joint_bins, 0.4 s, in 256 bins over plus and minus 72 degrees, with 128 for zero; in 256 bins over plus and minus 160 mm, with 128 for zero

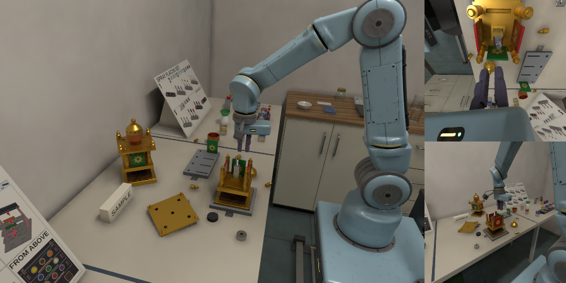R joints -1 12 -9 119 -13 57 53, 446 -42 173, 0 0 -100, 97 23 0, 11. Torso joints 507. Base. Camera 347 724 590, 22 -86 -46, -96 -26 3

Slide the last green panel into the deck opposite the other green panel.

149 145 134 110 128 130 64 50 128 128 128 128
